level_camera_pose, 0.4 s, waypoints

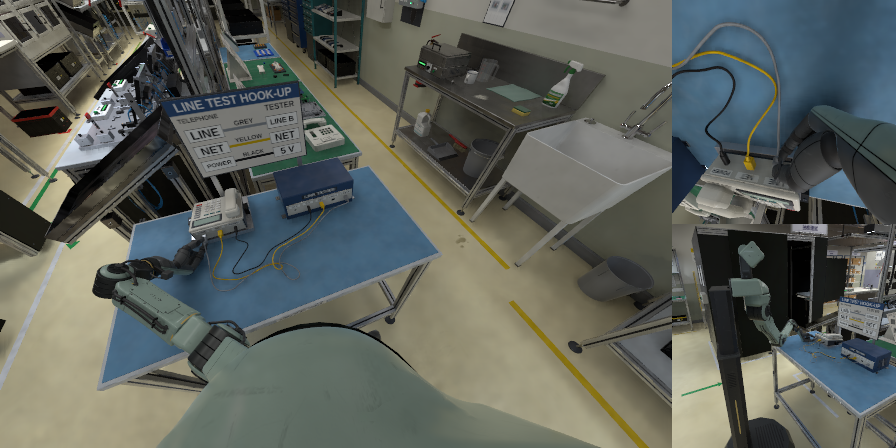R -482 663 459, 29 6 96, -8 100 -4, 0, tips 20 42 148, 22 69 150, 8 54 76, -13 52 67. Base. Head -12 50. Camera 716, 0 77 64, 100 0 0
R379666365529506596492600496000t500500500i500500500m500500500r500500500 B500500500 E500500

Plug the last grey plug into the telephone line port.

R379666365529505596492600497000t502513496i502488495m500500501r500499500 E502500
